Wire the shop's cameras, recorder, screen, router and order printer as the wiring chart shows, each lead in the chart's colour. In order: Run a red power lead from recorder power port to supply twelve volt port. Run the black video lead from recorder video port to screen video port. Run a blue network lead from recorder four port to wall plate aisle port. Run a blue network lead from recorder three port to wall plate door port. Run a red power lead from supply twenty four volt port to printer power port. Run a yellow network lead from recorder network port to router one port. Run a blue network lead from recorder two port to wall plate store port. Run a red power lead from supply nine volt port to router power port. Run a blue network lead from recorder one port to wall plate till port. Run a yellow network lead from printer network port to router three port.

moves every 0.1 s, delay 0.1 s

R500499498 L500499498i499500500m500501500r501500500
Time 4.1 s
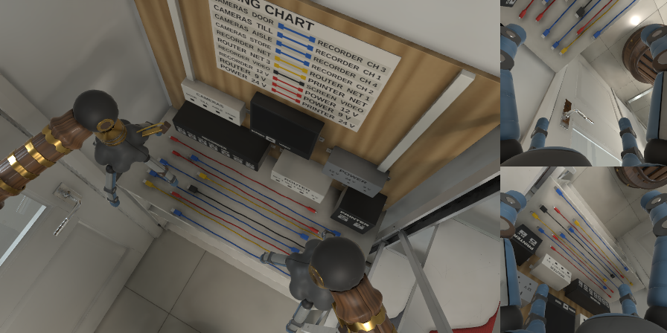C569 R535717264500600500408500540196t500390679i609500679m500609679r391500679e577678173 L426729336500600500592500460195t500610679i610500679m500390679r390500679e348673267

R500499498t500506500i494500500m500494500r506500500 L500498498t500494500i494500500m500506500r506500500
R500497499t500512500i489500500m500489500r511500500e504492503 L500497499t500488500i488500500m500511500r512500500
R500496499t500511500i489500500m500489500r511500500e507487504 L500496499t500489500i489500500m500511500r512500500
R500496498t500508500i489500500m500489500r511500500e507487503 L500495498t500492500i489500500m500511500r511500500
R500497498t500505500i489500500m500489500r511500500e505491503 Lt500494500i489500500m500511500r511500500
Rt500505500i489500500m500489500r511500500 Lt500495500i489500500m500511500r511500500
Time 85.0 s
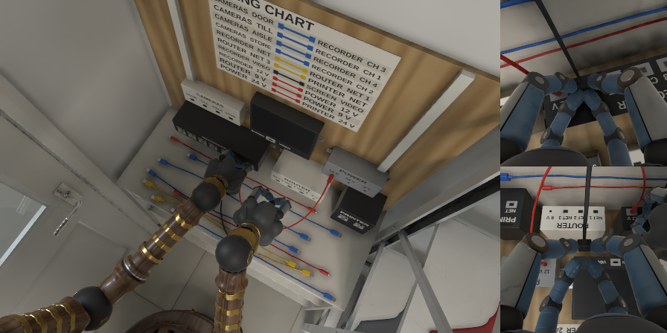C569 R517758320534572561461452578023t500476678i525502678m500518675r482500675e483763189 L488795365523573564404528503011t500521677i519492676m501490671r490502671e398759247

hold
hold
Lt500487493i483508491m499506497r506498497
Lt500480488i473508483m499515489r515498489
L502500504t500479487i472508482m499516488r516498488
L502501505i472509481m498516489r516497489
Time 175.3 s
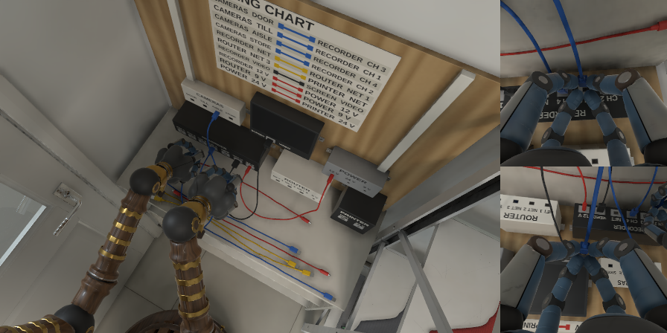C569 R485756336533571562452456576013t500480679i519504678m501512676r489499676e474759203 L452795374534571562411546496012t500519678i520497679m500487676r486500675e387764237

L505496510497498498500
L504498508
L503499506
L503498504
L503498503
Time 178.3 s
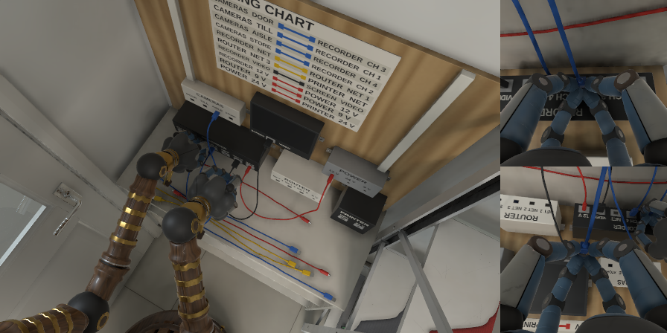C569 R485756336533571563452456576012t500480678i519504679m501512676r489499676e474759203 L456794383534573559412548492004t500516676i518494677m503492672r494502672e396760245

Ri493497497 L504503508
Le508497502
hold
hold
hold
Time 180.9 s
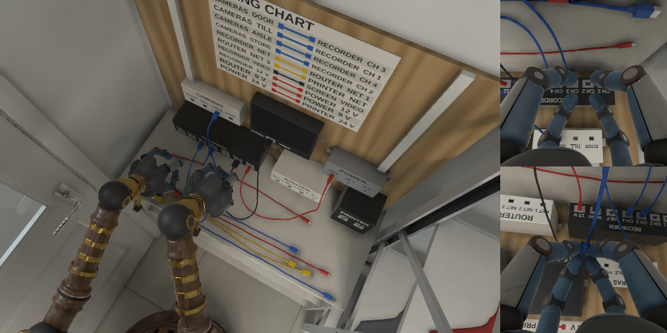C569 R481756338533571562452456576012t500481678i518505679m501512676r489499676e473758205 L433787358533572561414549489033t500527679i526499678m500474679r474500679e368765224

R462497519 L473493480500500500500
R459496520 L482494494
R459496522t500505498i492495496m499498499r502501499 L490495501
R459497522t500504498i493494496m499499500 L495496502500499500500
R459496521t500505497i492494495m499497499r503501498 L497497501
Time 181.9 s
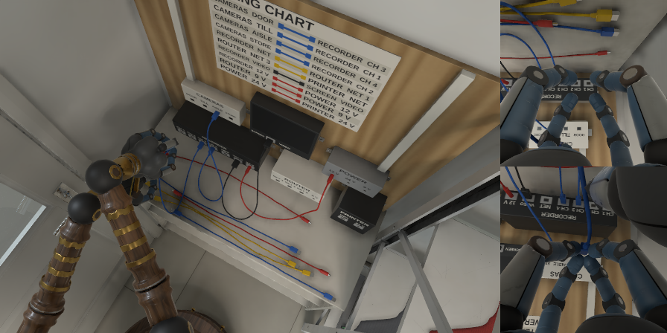C569 R438754365534571562452456576010t500481678i517505678m501510675r491498674e455740232 L419783351533572561414549488034t500527679i527500678m500474679r474500679e356764216

R506502534
R514503532i487493493
R517503531
R518503529
R516502524
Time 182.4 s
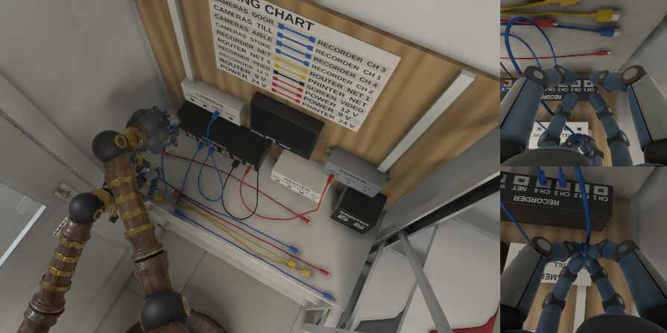C569 R440756384534571562452456576008t500482678i517505678m501510674r492498674e454727245 L419783351533572561414549488034t500527679i527500678m500473679r474500679e356764216

R514501519
R509500510
hold
Rt500507496i489492494m499496498r504502498
Rt500504498i494492497m499501501r499502501
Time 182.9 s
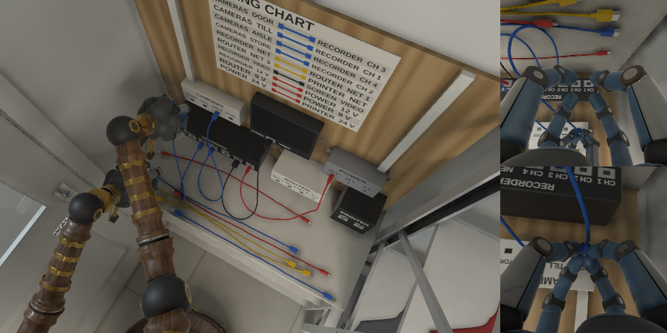C569 R445757393533571562452456576008t500482678i517505678m501510674r492498674e455721251 L419783351533572561414549488034t500527679i527500678m500473679r474500679e356764216

Rt500503498i495492498m499502501r498502501
Ri495493498
R501498499
R501498499 L501498498
hold
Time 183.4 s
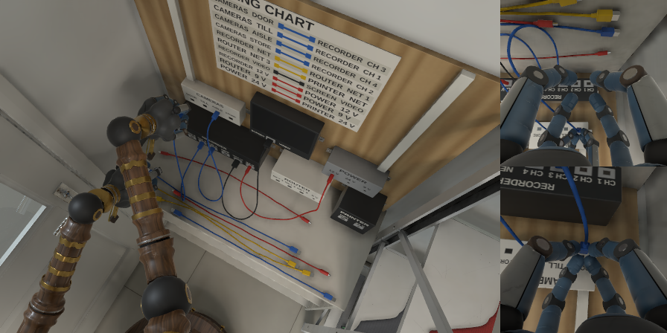C569 R445757393533571562452456576013t500480679i519504679m501512676r489499676e455721251 L419783351533572561414549488034t500527679i527500678m500473679r474500679e356764216

hold
hold
R505497505499501500500i492495496m499498499r502501499
R508495512497502499500
R508495513497501499500t500506497i491495495m499497498
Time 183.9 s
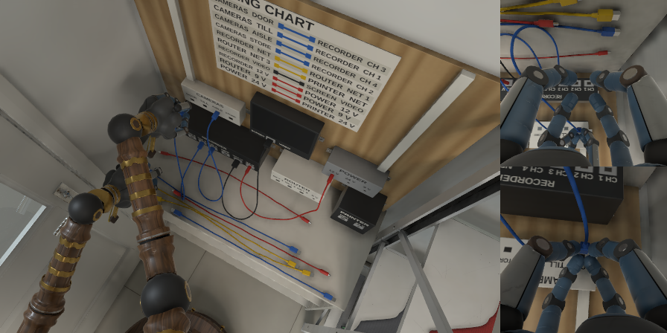C569 R447756396534571561452457577013t500480679i519504679m501512676r490499676e455719252 L419783350533572561414549488034t500527679i527500678m500474679r474500679e356764216

R507497510t500507497i490495495m499496498r504501498
R506498505t499508496i488495494m499494497r506501497
R504497502t499505498i493494497m499499500r501501500 L501499498
R503499501r500502500
R502499502
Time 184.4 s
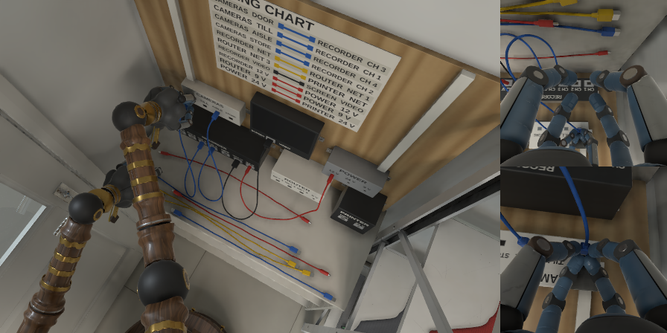C569 R450756401535573559452459578011t500481679i518505678m501511676r491498675e455710258 L419783351533572561414549488034t500527679i527500678m500473679r474500679e356764216

Rm499499499
Rt499506496i491495495m499497498r503501498
Rt499508496i489495494m499495497r505501497
Rt499509495i487495493m499494496r506501496
Rt499510495i486494493m499492496r507502496
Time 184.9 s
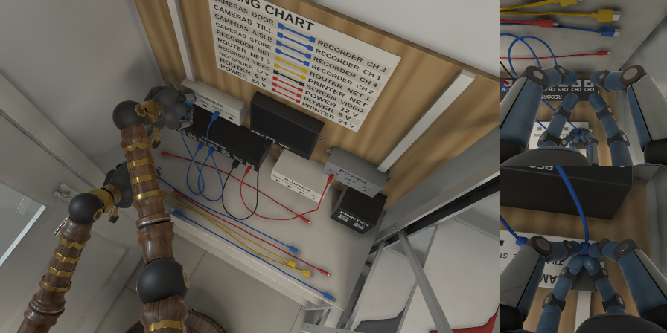C569 R450756401534573559452459578010t500481678i518504678m501511675r491498675e455709259 L419783351533572561414549488034t500527679i527500678m500473679r474500679e356764216

Rt499512494i483494490m499490494r510502494
Rt499518489i473494483m498481487r519502487
Rt499521486i469493478m498477483r522503483
R502498500
R503499502r521503484
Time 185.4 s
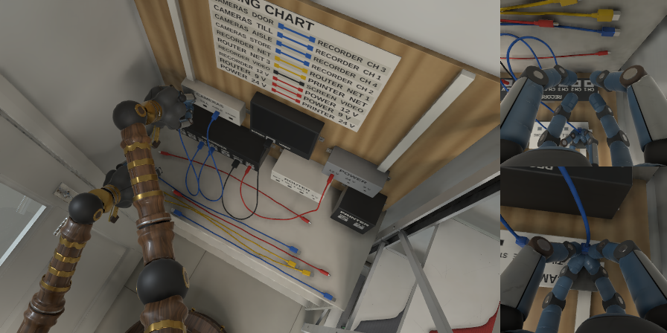C569 R450756401534573559452459578006t500483677i517506677m502509674r494497673e455709259 L419783351533572561414549488034t500527679i527500678m500473679r474500679e356764216

hold
hold
hold
hold
R504500502
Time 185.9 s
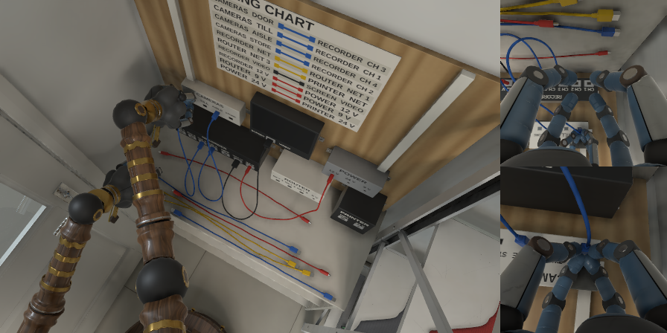C569 R450755402534573559452459578006t500483677i517506677m502508673r494497673e455708259 L419783350533572561414549488034t500527679i527500678m500473679r474500679e356764216

R504501503
R504501503
R505502504
R506502505
R506503506
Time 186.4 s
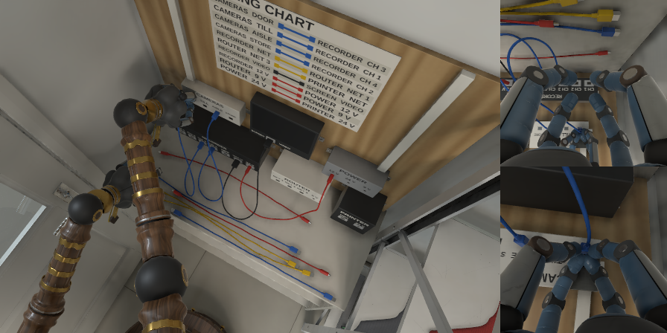C569 R450755402535573559452459578006t500483677i517505677m503508673r495496673e455706260 L419783350533572561414549488034t500527679i527500678m500473679r474500679e356764217

R506503507i469495478
R507504507
hold
hold
hold
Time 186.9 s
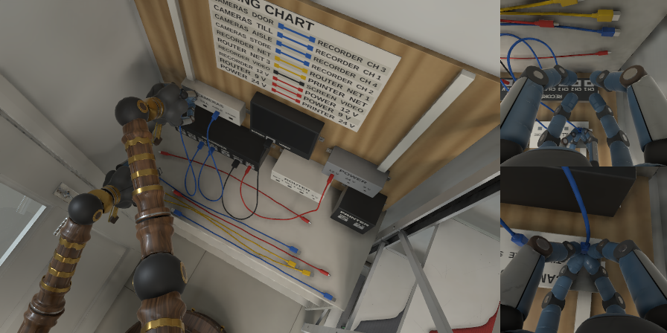C569 R451756404535573559452459578006t500482677i517505677m503507673r495495672e455703262 L419783350533572561414549488034t500527679i527500678m500473679r474500679e356764217

hold
hold
hold
hold
hold
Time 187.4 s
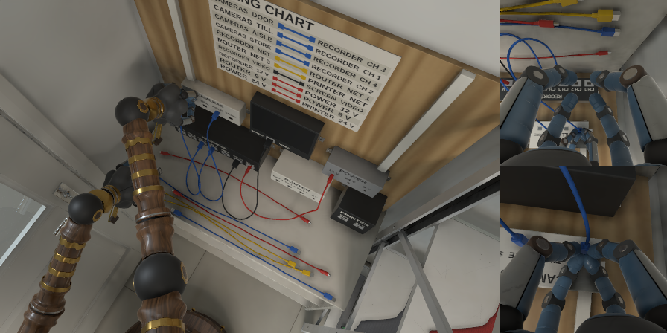C569 R451756404534573559452459578006t500482677i517505677m503507673r495495672e455704262 L419783350533572561414549488034t500527679i527500678m500473679r474500679e356764217

hold
hold
hold
hold
R503503501t500518489i473496482m498482487r517504487
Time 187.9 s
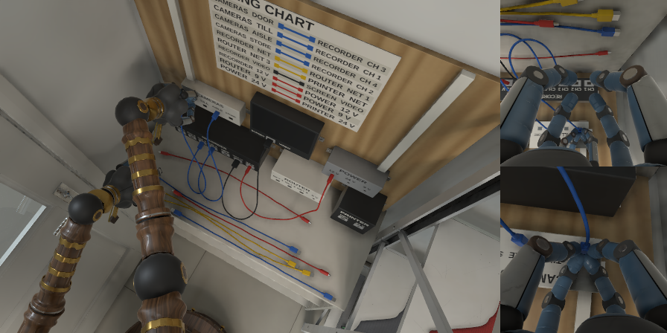C569 R451756404534573559452459578006t500482677i517505677m503507673r495495672e455704262 L419783350533572561414549488034t500527679i527500678m500473679r474500679e356764217

R502503498t500508496i488498494m499492495r508502495
R502503498t500499500i500499500m501500500r500499500
R501502497t500499500i501500500m500501500r499500500
R497496491501502502500t500498500i501499500m500501500r499500500
R492490482502503503500i501499499m500502499r498500499
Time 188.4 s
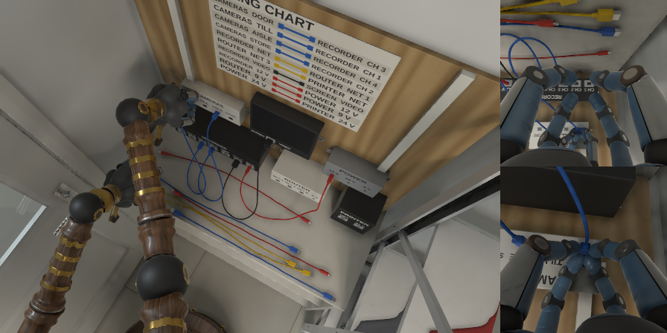C569 R451756403534573559453459578010t500480678i519506678m503509674r493495673e455706260 L419783351533572561414549488034t500527679i527500678m500473679r474500679e356764217

R489488470502502503500t500498499i501499499r498500499
R489489460502502503500t500498500i503498500m499508502r491502502e496537473
R491492453502503502500i503497501m498510504r488503505e496539468
R493496449502503502500t500499501i503496501m498510505r488503505
R500500448502502501500t500499501m499507504r492503504
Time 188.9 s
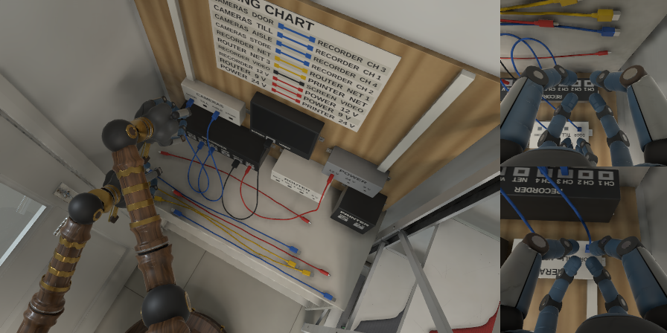C569 R445751383532572561459453578021t500477678i522503678m501518676r483498676e455725247 L419783350533572561414549488034t500527679i527500678m500473679r474500679e356764216

R509502449501502500500t500501501i498498500m499502502r498502502
R519504451t500504500i496499500m499497501r502501501
R527505454500501500500t500505500r504500500
R533507457t500505500i496500500m500495500r504500500
R535508459t500504500i496500500m500495500r504500500
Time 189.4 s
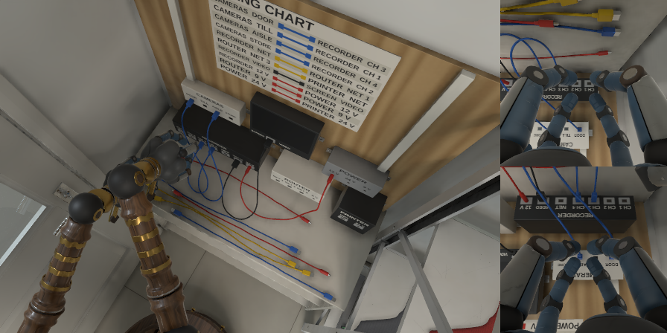C569 R454753357532572562461450577019t500481679i520500679m500519679r481500679e461745226 L419783351533572561414549488034t500527679i527500678m500473679r474500679e356764217

R536509460t500504500i495500500m500495500r504500500
R537510462499500500500t500505500i495500500m500494500r505500500 Lt500497500i498500500m500503500r503500500
R538512464499498500500t500504500i495500500m500494500r505500500 Lt500495500i496500500m500505500r505500500
R539515465499497500500t500505500i495500500m500494499r505500500 Lt500495500m500505500r505500500
R540517467498497500500t500505500i495500500m500493499r505500500 Lt500495500i496500500m500505500r505500500
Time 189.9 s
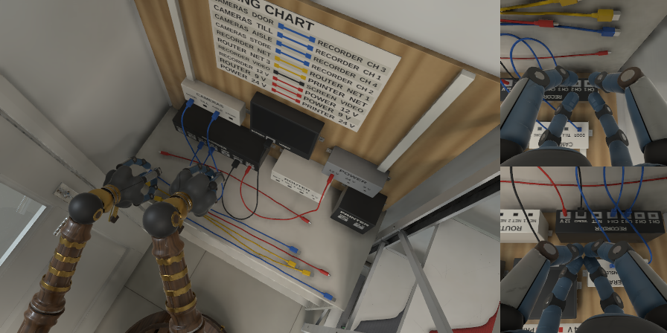C569 R474759337530572562459451577005t500487679i514500679m500512680r486500679e471757205 L419783351533572561414549488027t500523679i525500679m500477679r477500679e356764217

R540518468498497500500t500505500i494500499m500494499r506500499 Lt500495500i496500500m500505500r505500500
R540519470499496500500m500496498 L500499499t500495500i496500500m500505500r506500500
R541520470499495500500t500506497i491500496m500491495r509500496 Lt500495500i495500500m500506500r506500500
R540520471498495501500t500507496i491500495m500490495 Lt500495500i495500500m500506500r506500500
R540519471498496501500 Lt500495500i495500500m500506500r506500500
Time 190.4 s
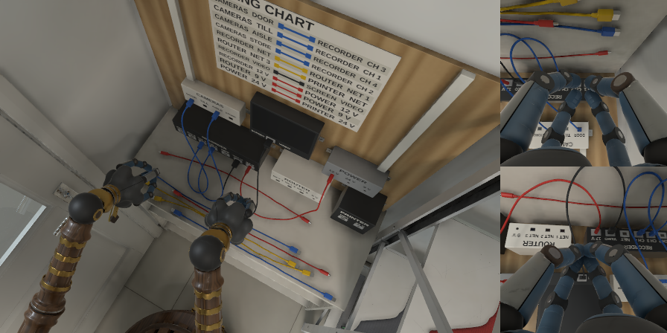C569 R497770320524574562453453575002t500490680i512500681m500511681r488500681e478764185 L419783351533572561414549488011t500515679i519500679m500484679r484500680e356764217

R540519471499496500500t500506497 Lt500495500i495500500m500506499r506500499
R541519471499495500500 L501500500t500494500i495500500m500507499r507500499
R541520471498495501500t500505497i492500496m500491495r508500496 L504505506t500494499i494500500m500507499
R541521474498495501500 L508511515499501501500i494500500
R541525483499496500500 L512516523498502501500i492500499
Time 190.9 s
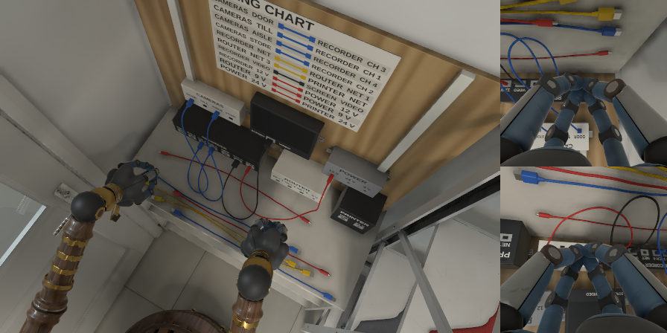C569 R519781305517577562447454571001t500490680i512500680m500510681r488500681e481765169 L420785353533572561414549488002t500510681i514500681m501489681r488499681e357764218

R541528494499497500500i492500496 L514520528498503501500t500493497i493500496m499508496r509501496
R536530509499497500500 L516524532498503502500i492500495m499509495r510501495
R530529523m500492496r507500496 L517525535498502502500i493500495
R524526529500500500500 L517524534498502502500i493500496m500508495r509500495
R518522530t500505497i493499496 L515522530498502502500
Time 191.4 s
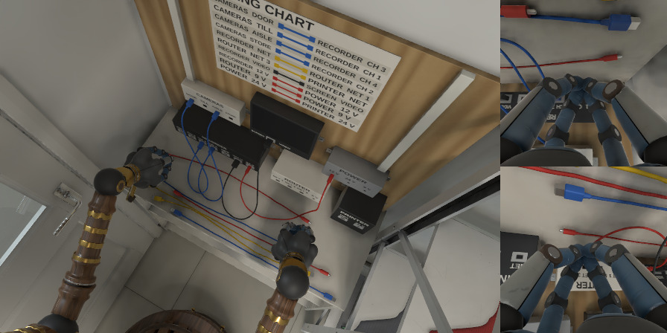C569 R539797310513578561443455569001t500489680i512500680m500510681r488500681e483765173 L429798371534576556412546491000t500510681i513500681m500490681r489500681e376765231

R513517525m500492495 L511517524498502501500t500494496
R509512519 L508512517499502501500i493500496m500509496
R504505510t500509495i488500493m500487493r512500493 L504506509r509500495
Rt500512493i483500490m500482490r517500490 Lm500509495
Ri483500490
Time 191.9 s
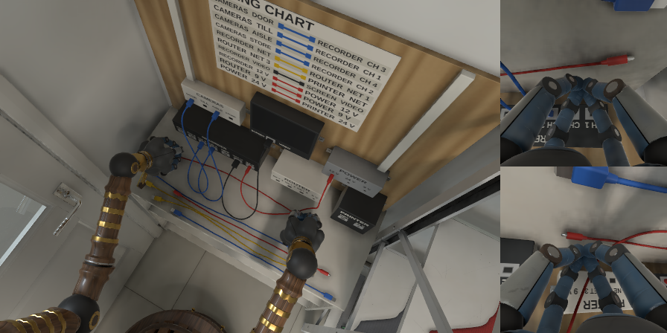C569 R545805320514578561443455569000t500490680i511500680m500510680r489500680e486763185 L434806381535578552411544493000t500509680i513500680m501489681r489499681e389762242

R499499500 Lr509499495
Rt500512494i483500491r517501491 Lt500495497m501508496
Lr508499496
R499500500i483500490r517500490
Rr517500490 Lt500495497
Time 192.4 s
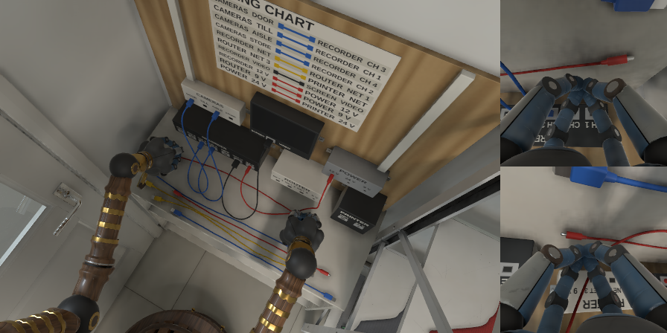C569 R545805321514578561443455569000t500490680i511500680m500509680r489500680e486763185 L434805381534578553411544493001t500510680i513500680m501489681r489499681e389762242

R499499500 L499499499i493500496
Ri483500490
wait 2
R500501506 Lt500496497m501507495r507498495
R501503513 Li494500496
R501504516 Lr507498496
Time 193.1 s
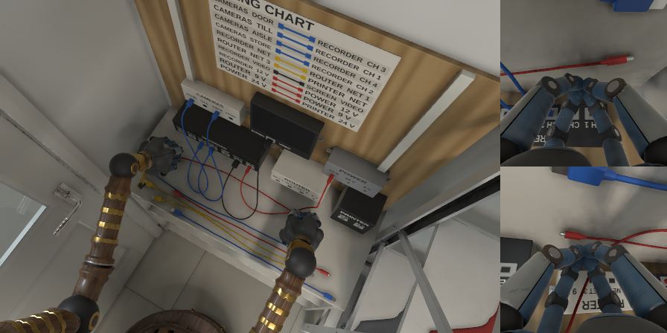C569 R544806322514578562443455569000t500490680i511500680m500509680r489500680e486763187 L434805381534578553411544493001t500510680i513500680m501489680r489499681e389762242

R501504515 L500501500i494501496m502507496
R500504512e499496515 L503505504i494501497r507499497
R500504508 L505509508e513496508
R500505506 L504509507
R501507503 L503507505
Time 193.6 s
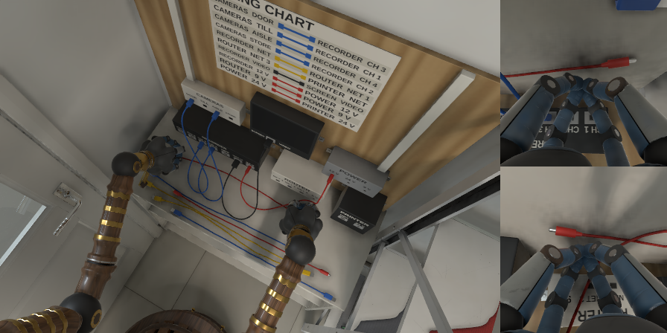C569 R545808330514578561443455569000t500490680i511500680m500509680r489500680e487761194 L435808383534578553411545493001t500510679i513500680m502489680r489498680e391762244

R499507501 L501506503500499500500m501507496r506499496
R499504500 L501505501
R499504499 L501505500m500506497
R499504498 L500504500i494501497
R497503494 L499502497t500492496i490501494m500511494r512500494
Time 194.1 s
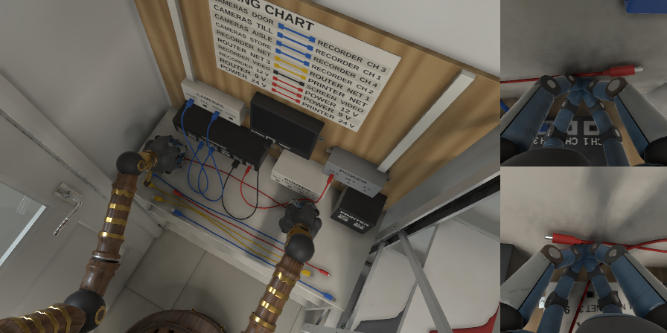C569 R545812331514578561443455569000t500491680i511500680m500509680r489500680e487761195 L436812385534578553411545492001t500510679i513500679m502490679r488498680e393761245

R494502489499500500500 L497502495499500501500t500489494i485501491m500517490r517500490
R491502485498500500500 L496501493t500489494r518501490
R490502484497500501500 L496501492499500501500i485501492m500517491
R490502484 L496501491498500501500t500489495
R490502484498500500500 L496501491498500502500i484501492m499517491r518501491
